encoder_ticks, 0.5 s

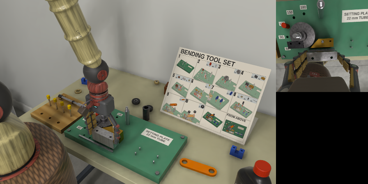R joints 1 -5 48 120 1 17 -18, 354 -5 81, 0 0 -100, 29 -96 0, 104. Torso joints 274. Base. Camera -3 -655 754, 53 65 -55, 76 -65 -3
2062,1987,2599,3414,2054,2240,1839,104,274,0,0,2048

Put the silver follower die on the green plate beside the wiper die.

2064,1993,2605,3411,2054,2230,1837,94,275,0,0,2048
